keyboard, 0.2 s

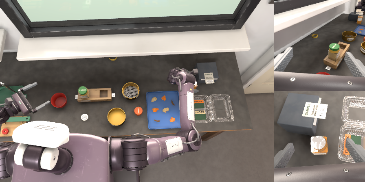R 321 1192 513, 62 76 19, 30 0 -96, 110. L -487 1087 401, 74 25 62, 60 15 -78, 110. Base. Camera 1309, 0 93 36, 100 0 0

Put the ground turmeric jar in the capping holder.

R> d3 f9 w1 x32
